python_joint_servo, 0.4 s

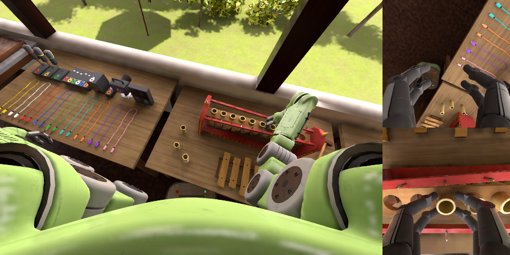R joints 37 8 41 50 140 120 31, 470 -486 184, 2 1 -100, 32 95 1, 31, tips 18 -23 147, 18 24 147, -18 23 147, -18 -23 146. L joints 66 -7 90 34 108 162 -130, 259 599 387, 0 0 -100, 99 15 0, 64, tips 18 40 147, 18 -39 146, -18 -39 146, -18 40 146. Torso joints 814. Base. Head 0 63. Camera 96 0 920, 45 0 -89, 0 -100 0
right.servo_j([0.649, 0.139, 0.707, 0.867, 2.445, 2.099, 0.537])
right.gripper.move(0.031)
right.move_thumb(0.018, -0.023, 0.147)
right.move_index(0.018, 0.024, 0.147)
right.move_middle(-0.018, 0.023, 0.147)
right.move_ring(-0.018, -0.023, 0.146)
left.servo_j([1.154, -0.118, 1.574, 0.598, 1.884, 2.819, -2.264])
left.gripper.move(0.064)
left.move_thumb(0.018, 0.040, 0.147)
left.move_index(0.018, -0.039, 0.146)
left.move_middle(-0.018, -0.039, 0.146)
left.move_ring(-0.018, 0.040, 0.146)
torso.move(0.814)
base.move(0.000, 0.000, 0.000)
head.move(0.000, 1.099)

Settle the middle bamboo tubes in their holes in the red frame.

right.servo_j([0.650, 0.132, 0.735, 0.870, 2.423, 2.136, 0.515])
right.gripper.move(0.030)
right.move_index(0.018, 0.023, 0.146)
right.move_ring(-0.018, -0.023, 0.147)
left.move_thumb(0.018, 0.041, 0.147)
left.move_index(0.018, -0.040, 0.147)
left.move_middle(-0.018, -0.040, 0.147)
left.move_ring(-0.018, 0.040, 0.147)
